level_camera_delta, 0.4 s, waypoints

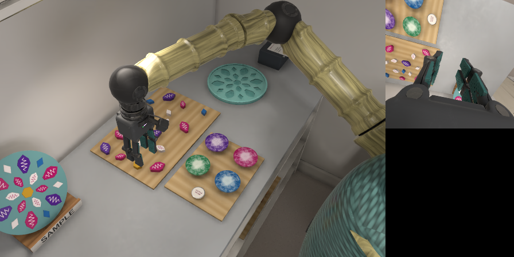R -137 736 593, 1 100 -1, -58 0 -81, 42. Base. Camera 1823, 0 74 68, 100 0 0

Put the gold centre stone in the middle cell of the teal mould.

R461607602500494500500 B500500500
